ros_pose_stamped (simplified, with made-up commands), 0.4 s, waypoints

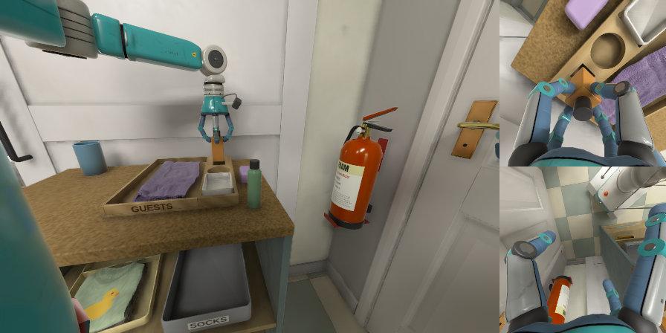R 434 -71 170, -1 -1 -100, 0 100 -1, 98, tips 0 -56 123, 96 0 108, 0 56 123, -96 0 108. L 463 504 108, 0 0 -100, -61 -79 0, 32, tips 0 23 122, 23 0 121, 0 -22 121, -22 0 121. Base. Head 43 20. Camera 145 64 208, 69 64 -34, 68 -73 0
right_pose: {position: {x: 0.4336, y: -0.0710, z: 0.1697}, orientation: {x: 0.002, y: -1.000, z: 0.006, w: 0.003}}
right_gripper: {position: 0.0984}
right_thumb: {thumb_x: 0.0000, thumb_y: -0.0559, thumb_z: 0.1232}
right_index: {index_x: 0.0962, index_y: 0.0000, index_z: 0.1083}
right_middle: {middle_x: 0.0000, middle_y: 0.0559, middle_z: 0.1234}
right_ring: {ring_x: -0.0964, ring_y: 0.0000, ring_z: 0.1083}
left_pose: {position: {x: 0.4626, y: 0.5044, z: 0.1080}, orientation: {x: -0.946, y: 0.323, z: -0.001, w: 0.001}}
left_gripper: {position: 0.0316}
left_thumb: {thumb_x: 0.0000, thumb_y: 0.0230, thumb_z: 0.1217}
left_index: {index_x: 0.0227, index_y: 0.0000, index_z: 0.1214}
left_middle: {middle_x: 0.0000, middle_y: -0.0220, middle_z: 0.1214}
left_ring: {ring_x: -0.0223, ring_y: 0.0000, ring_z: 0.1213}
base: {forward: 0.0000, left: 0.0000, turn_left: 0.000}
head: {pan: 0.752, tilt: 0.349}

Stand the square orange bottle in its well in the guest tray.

right_pose: {position: {x: 0.4336, y: -0.0719, z: 0.1701}, orientation: {x: 0.002, y: -1.000, z: 0.006, w: 0.002}}
right_gripper: {position: 0.0980}
right_thumb: {thumb_x: 0.0000, thumb_y: -0.0560, thumb_z: 0.1232}
right_index: {index_x: 0.0966, index_y: 0.0000, index_z: 0.1080}
right_middle: {middle_x: 0.0000, middle_y: 0.0559, middle_z: 0.1233}
right_ring: {ring_x: -0.0966, ring_y: 0.0000, ring_z: 0.1081}
left_pose: {position: {x: 0.4631, y: 0.5038, z: 0.1035}, orientation: {x: -0.946, y: 0.323, z: 0.000, w: 0.000}}
left_gripper: {position: 0.0168}
left_thumb: {thumb_x: 0.0000, thumb_y: 0.0130, thumb_z: 0.1172}
left_index: {index_x: 0.0076, index_y: 0.0000, index_z: 0.1148}
left_middle: {middle_x: 0.0000, middle_y: -0.0071, middle_z: 0.1149}
left_ring: {ring_x: -0.0073, ring_y: 0.0000, ring_z: 0.1147}
base: {forward: -0.0001, left: -0.0001, turn_left: 0.001}
